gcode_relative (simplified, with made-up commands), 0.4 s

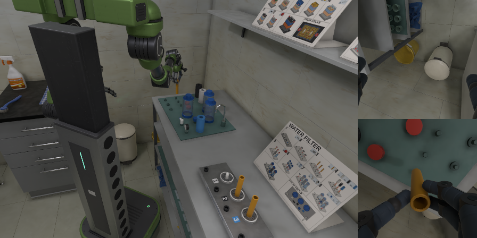R 747 -80 176, 1 0 -100, -98 19 -1, 13, tips 0 -15 144, 12 15 146, -12 15 146. L 301 256 156, 40 -17 -90, -51 78 -37, 126, tips 0 75 145, 12 -74 147, -12 -74 147. Base. Camera -696 -703 883, 77 32 -56, 40 -91 4

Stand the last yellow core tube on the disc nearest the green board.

T1 G91 G1 X-54.5 Y-47.6 Z64.8 A-0.1 B-0.1 C-8.7 S0.0
